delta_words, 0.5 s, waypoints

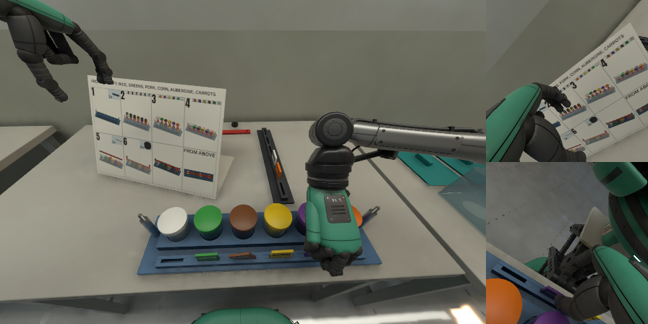R 156 334 108, 1 100 -3, 3 -3 -100, 16, tips 15 30 125, 23 61 126, 7 61 125, -10 40 61, -22 39 55. L -286 104 307, -1 100 0, -23 0 -97, 70, tips 14 -4 124, 23 -89 125, 6 -89 125, -10 -40 66, -21 -39 60. Base. Head -2 34. Camera 412, 0 69 72, 100 -1 0

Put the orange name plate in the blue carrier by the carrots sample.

R left 7 up 59 away 62 tipaway 1 cw 26 open 7t500498500i500505500m499505500r500500504l501500504 L right 0 open 1t500501500i500500500m500500500r500500499l500500500 B500500500 E501499
